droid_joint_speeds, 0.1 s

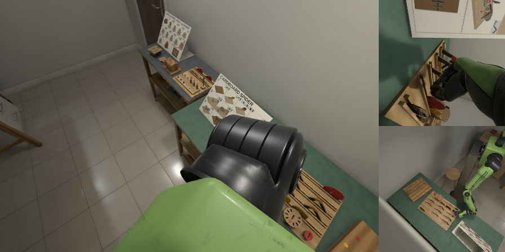R joints -25 30 66 -99 79, -38 -472 67, -83 21 -51, -23 -97 -2, 2, tips 15 37 124, 23 54 125, 7 52 126, -10 43 56. Torso joints 936. Base. Head -52 58. Camera 92 -55 877, 33 -42 -85, -79 -62 0

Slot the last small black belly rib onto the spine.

[-0.14, 0.06, 0.30, -0.21, 0.00, 1.00, 0.000, 0.000, 0.000, 0.000, 0.000, 0.000, 0.000, 0.000, 0.000, 0.000, 0.000, 0.000, 0.001, 0.000, 0.000, 0.00, 0.00, 0.00]
